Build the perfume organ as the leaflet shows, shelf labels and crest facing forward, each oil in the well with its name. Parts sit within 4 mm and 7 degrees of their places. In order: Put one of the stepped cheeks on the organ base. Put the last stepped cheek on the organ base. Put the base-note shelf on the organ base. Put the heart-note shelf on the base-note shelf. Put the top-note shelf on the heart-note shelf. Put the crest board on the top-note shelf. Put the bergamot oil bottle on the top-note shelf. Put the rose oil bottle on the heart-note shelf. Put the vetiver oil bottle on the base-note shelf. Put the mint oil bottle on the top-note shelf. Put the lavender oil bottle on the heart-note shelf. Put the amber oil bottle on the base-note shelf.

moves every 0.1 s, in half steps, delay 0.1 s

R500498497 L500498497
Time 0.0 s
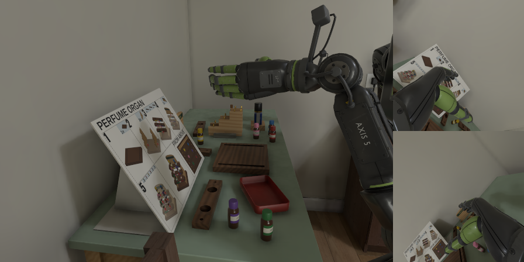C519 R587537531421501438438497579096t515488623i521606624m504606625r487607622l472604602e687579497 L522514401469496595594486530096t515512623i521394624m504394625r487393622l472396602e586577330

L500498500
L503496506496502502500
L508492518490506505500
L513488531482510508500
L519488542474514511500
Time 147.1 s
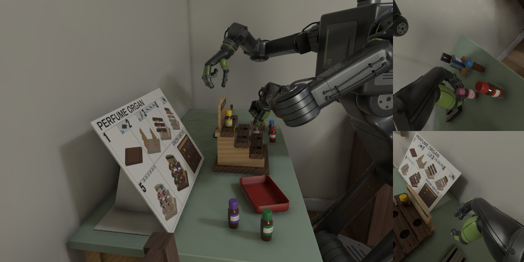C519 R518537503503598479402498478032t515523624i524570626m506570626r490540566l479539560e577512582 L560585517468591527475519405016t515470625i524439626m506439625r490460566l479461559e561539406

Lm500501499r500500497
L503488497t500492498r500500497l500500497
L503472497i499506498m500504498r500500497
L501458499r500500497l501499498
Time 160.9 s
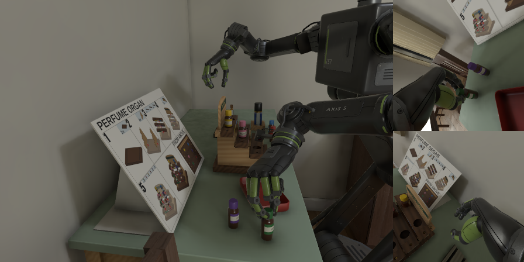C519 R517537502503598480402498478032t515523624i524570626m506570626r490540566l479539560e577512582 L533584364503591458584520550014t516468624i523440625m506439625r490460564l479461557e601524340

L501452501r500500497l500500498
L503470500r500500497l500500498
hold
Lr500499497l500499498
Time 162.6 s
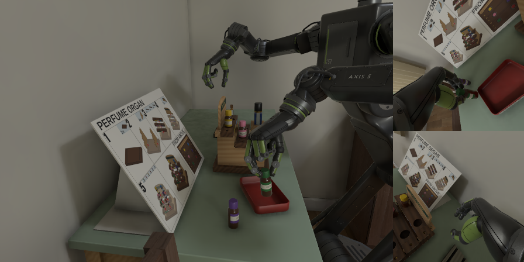C519 R518537502503598480402498478032t515523624i524570626m506570626r490540566l479539560e577512582 L536571384496596472600503497014t515469625i524440626m506439626r490458558l478459553e608515335

L509488544510538495500i499503499
L509488544508536497500t501492498l500500499e504488496
L507488542507536498500e500486497
L509488544507538498500
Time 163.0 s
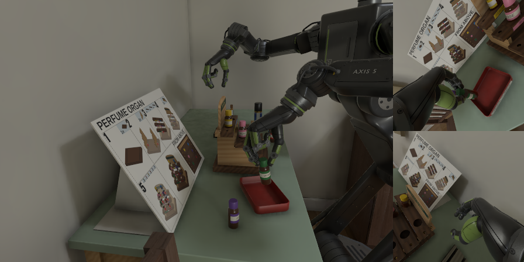C519 R518537502503598480402498478032t515523624i524570626m506570626r490540566l479539560e577513582 L538569394493598480595501469014t515469625i523440626m507439626r490458558l479459552e609513334

L509488544507538498500
L509488544508538500500
L507488542508536500500
L507488542507536501500
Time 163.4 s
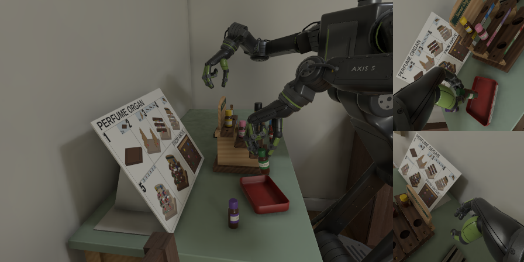C519 R518537502503598480402498478032t515523624i524570626m506570626r490540566l479539560e577512582 L539567404489599488582502443014t516469625i523440626m507440626r490458557l478459552e609511334

L509488544506538503500
L509490544506538503500
L509490544506538503500
L509488544504536504500
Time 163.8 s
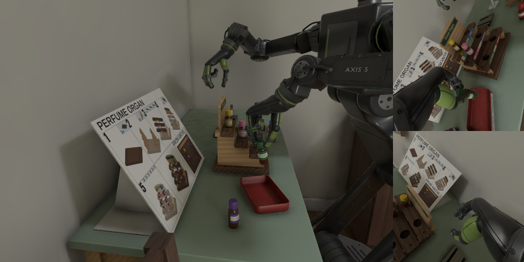C519 R518537502503598480402498478032t515523624i524570626m506570626r490540566l479539560e577512582 L541565414485599496563506422014t516469625i523440626m507440626r490458557l478459552e606512335

L509488544504538504500
L509490544504538504500
L509490544503538506500
L509490544503536508500
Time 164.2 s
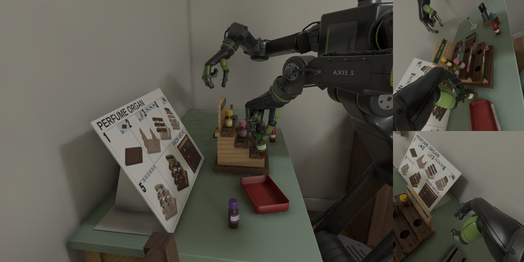C519 R518537502503598480402498478032t515523624i524570626m506570626r490540566l479539560e577512582 L542563423482598503538510408014t516469625i523440626m507440626r490458557l478459552e601513337

L507490542503536508500
L509490541503538508500e465502517
L510490542503538508500
L509490544503536508500
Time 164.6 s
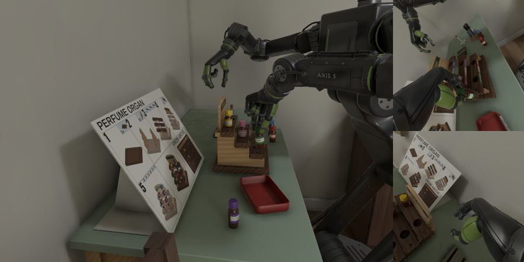C519 R518537503503598480402498478032t515523624i524570626m506570626r490540566l479539560e577513582 L544561433479597511510513401014t516469625i523440626m507440626r490458557l478459552e594514340

L509492544502536510500
L509494544500536511500
L509498541500534511500
L508508535502530510500
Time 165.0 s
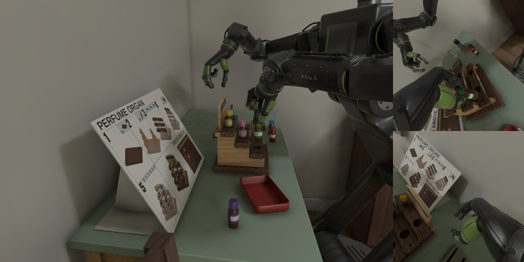C519 R517537503503598480402498478032t515523624i524570626m506570626r490540566l479539560e577513582 L545560443476595519481514403014t516469625i523440626m507440626r490458557l478459552e586517346

L507520528500524508500
L505528515500514506500
L502528504
L501516499t499492498i500503499
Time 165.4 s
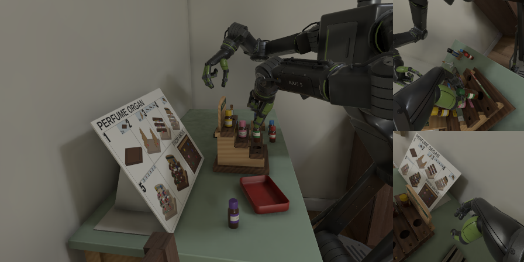C519 R517537503503598480402498478032t515523624i524570626m506570626r490540566l479539560e577513582 L546564449474594523463513408014t516469625i523440626m507440626r490458557l478459552e581521350

hold
hold
L503498500
hold
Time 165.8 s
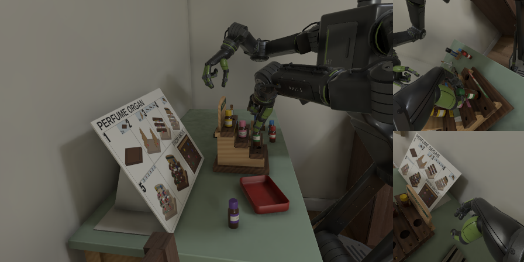C519 R518537503503598480402498478032t515523624i524570626m506570626r490540566l479539560e577513582 L546566449474594524463513408014t515469625i524440625m507440626r490458557l478459552e582522350

hold
L504502498500500503500
L507506498503500506500
L506510500
L501510499
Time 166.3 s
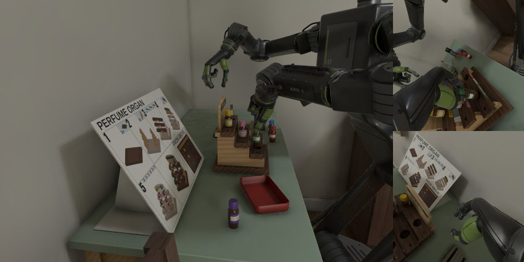C519 R517537503503598480402498478032t515523624i524570626m506570626r490540566l479539560e577513582 L547567449472593525463513408014t515469625i524440625m507440626r490458557l478459552e583522350

L501508499
L503508500
L503510500
L501510499
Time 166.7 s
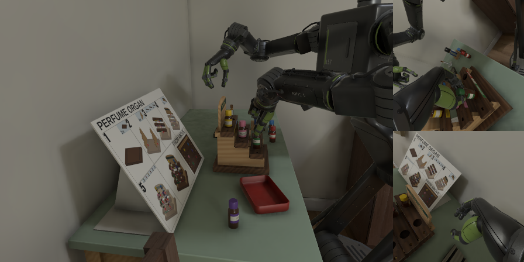C519 R518537503503598480402498478032t515523624i524570626m506570626r490540566l479539560e577513582 L547569449471593525463513408014t515469625i524440625m507440626r490458557l478459552e583524350

L501508499
L503508500
hold
hold
